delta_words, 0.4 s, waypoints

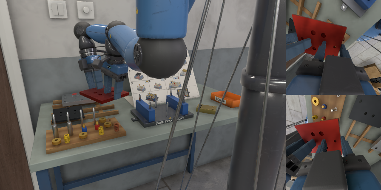R -197 217 780, 17 97 -15, -71 23 67, 48. L -117 223 707, -15 98 15, 72 21 -67, 48. Base. Camera 384, 0 31 95, 100 1 0

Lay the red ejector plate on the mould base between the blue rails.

R right 10 near 3 tipnear 1 tipright 1 close 2 L up 5 away 6 tipaway 1 tipleft 1 close 2 B444473379
